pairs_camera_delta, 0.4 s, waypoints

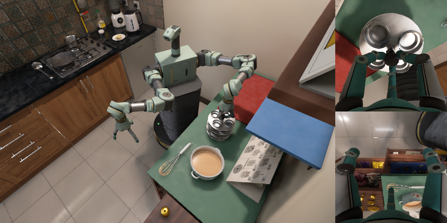R -244 136 1050, 6 63 77, 94 -31 17, 142, tips 0 -82 147, 71 41 147, -71 41 147. L 358 32 1106, 6 63 77, -76 53 -37, 27, tips 0 21 146, 15 -13 145, -22 -8 146. Base. Camera 1069, -6 -63 -77

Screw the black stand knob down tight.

R: position x=+0 y=+0 z=+0 rotation rx=+0.0 ry=-0.1 rz=+0.0 | L: position x=+0 y=+0 z=+0 rotation rx=+0.1 ry=+0.0 rz=+0.0 grip=-12 thumb thumb_x=+0 thumb_y=+2 thumb_z=+0 index index_x=+0 index_y=+0 index_z=+0 middle middle_x=-1 middle_y=+0 middle_z=+0 | base forward=+0 left=+0 turn_left=+0.0
